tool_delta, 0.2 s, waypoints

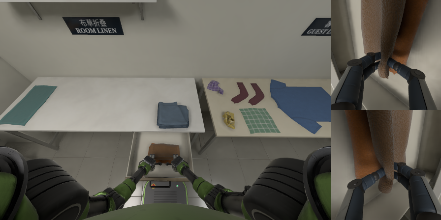R 88 1090 240, 1 79 61, 1 -61 79, 5, tips 0 -7 141, 12 14 146, -12 14 146. L -113 1089 243, 0 79 61, -1 61 -79, 4, tips 0 9 141, 12 -12 146, -12 -12 146. Base. Head 0 55. Camera 1802, 0 82 57, 100 0 0

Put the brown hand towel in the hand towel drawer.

R500497499498501499495t500508497i500488495m500488495 L499502499502501499496t500491496i500511495m500511495 B500500500 E499500
